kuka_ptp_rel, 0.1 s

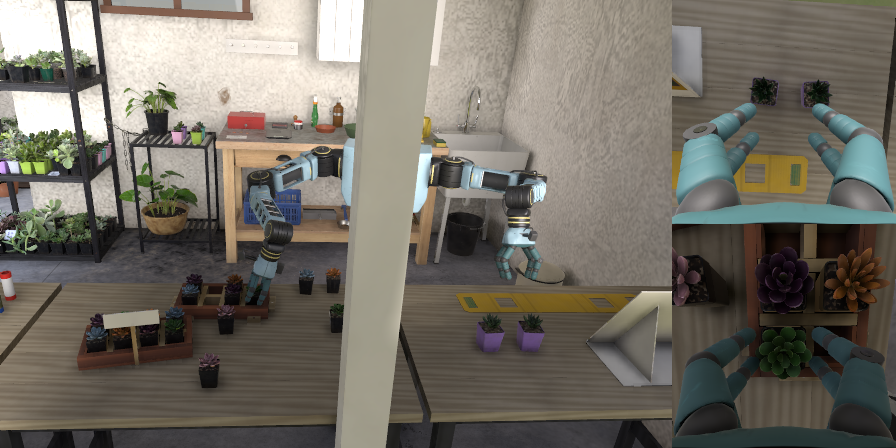R joints 77 45 -84 76 -116 90 19, 568 -348 64, 7 -32 -95, -97 -23 1, 58, tips 19 -37 131, 19 37 131, -19 37 131, -19 -37 131. L joints 91 76 -81 100 -102 82 -51, 533 417 212, 36 9 -93, 26 -97 1, 57, tips 19 37 131, 19 -37 131, -19 -37 131, -19 37 131. Torso joints 669. Base. Camera 1893 62 886, -91 -12 -39, -15 99 5

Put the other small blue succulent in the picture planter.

R: PTP_REL {A1 1.25, A2 0.47, A3 0.54, A4 1.15, A5 0.59, A6 1.79, A7 0.02}
R: GRIP(57.9)
L: GRIP(58.4)
